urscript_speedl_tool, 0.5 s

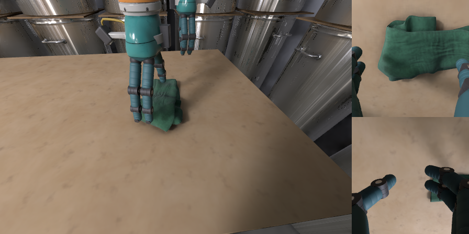R 29 144 484, 1 100 -1, 17 -1 -99, 40, tips 0 -29 145, 12 28 146, -12 28 147. L -49 173 250, 1 100 1, 19 -1 98, 126, tips 0 75 146, 12 -74 146, -12 -74 146. Base. Head -42 45. Camera 1035, 0 71 71, 100 0 0

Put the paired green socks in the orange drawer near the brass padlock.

speedl(in_tool([0.000, 0.000, 0.000, 0.00, 0.00, 0.00]), a=5) # right
rq_move(176) # right
set_thumb([0.000, 0.000, 0.000]) # right
set_index([0.000, 0.000, 0.000]) # right
set_middle([0.000, 0.000, 0.000]) # right
speedl(in_tool([0.000, -0.003, 0.025, 0.00, 0.00, 0.00]), a=5) # left
rq_move(0) # left
set_thumb([0.000, 0.000, 0.000]) # left
set_index([0.000, 0.000, 0.000]) # left
set_middle([0.000, 0.000, 0.000]) # left
set_base([0.000, 0.000, 0.000])
set_head([0.00, 0.00])
